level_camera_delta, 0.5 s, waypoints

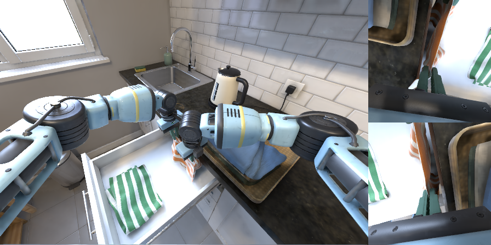R 36 488 323, 7 99 11, 81 -12 58, 3. L -42 487 442, 15 99 -1, -81 12 -57, 8. Base. Head 0 42. Camera 1411, 0 67 74, 100 0 0

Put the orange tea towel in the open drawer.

R408595440513500482497 L406595440512500481497 B500500500
